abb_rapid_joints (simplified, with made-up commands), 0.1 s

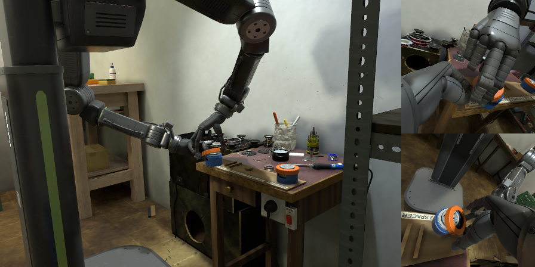R joints 75 10 -126 71 -48 55 68, 383 -23 613, 0 -3 -100, -87 49 -1, 77, tips 13 -5 105, 20 83 105, 5 85 105, -8 34 56, -18 32 50. L joints -5 19 -40 83 -58 7 141, 384 -15 578, 8 -90 -44, -100 -9 0, 0, tips 12 -26 104, 14 -42 105, 6 -36 63, -8 -34 55, -18 -33 49. Torso joints 622. Base. Camera -233 -819 858, 58 79 -19, 80 -60 -4
T_ROB_R: MoveAbsJ [74.9,10.4,-126.5,71.2,-47.8,55.4,67.5], v10, fine, tool0;
T_ROB_R: g_MoveTo 76.8;
T_ROB_R: Set_thumb [12.8,-5.0,104.5];
T_ROB_R: Set_index [20.4,83.4,105.3];
T_ROB_R: Set_middle [5.4,85.3,105.2];
T_ROB_R: Set_ring [-8.0,33.9,55.5];
T_ROB_R: Set_little [-17.7,32.4,49.9];
T_ROB_L: MoveAbsJ [-5.1,19.1,-40.4,83.2,-57.7,6.6,140.8], v10, fine, tool0;
T_ROB_L: g_MoveTo 0.4;
T_ROB_L: Set_thumb [12.5,-26.2,104.2];
T_ROB_L: Set_index [14.3,-41.9,105.2];
T_ROB_L: Set_middle [5.8,-36.5,62.5];
T_ROB_L: Set_ring [-8.1,-33.5,55.0];
T_ROB_L: Set_little [-17.9,-33.2,49.5];
Set_torso [621.7];
Set_base [0.0,0.0,0.0];

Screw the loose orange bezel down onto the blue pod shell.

T_ROB_R: MoveAbsJ [74.3,7.6,-125.8,67.9,-50.4,61.7,69.5], v150, fine, tool0;
T_ROB_R: g_MoveTo 76.9;
T_ROB_R: Set_thumb [12.2,-5.5,104.7];
T_ROB_R: Set_index [21.1,82.7,105.3];
T_ROB_R: Set_middle [5.4,84.3,105.2];
T_ROB_R: Set_ring [-8.1,33.5,54.9];
T_ROB_R: Set_little [-17.5,32.4,50.0];
T_ROB_L: MoveAbsJ [-5.1,19.1,-40.5,83.2,-57.7,6.5,140.9], v10, fine, tool0;
T_ROB_L: g_MoveTo 0.0;
T_ROB_L: Set_thumb [12.5,-31.2,104.2];
T_ROB_L: Set_index [14.4,-41.5,105.1];
T_ROB_L: Set_middle [4.8,-36.5,62.3];
T_ROB_L: Set_ring [-8.1,-33.6,56.0];
T_ROB_L: Set_little [-17.9,-33.2,50.5];
Set_base [0.1,0.0,0.0];
